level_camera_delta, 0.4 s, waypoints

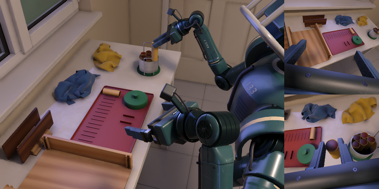R 65 644 1179, -79 60 11, 14 0 99, 29. L 18 481 511, -57 50 65, 74 -4 67, 110. Base. Camera 1669, 0 62 78, 100 0 0

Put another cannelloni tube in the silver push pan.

R504515625500500501491 B500500500
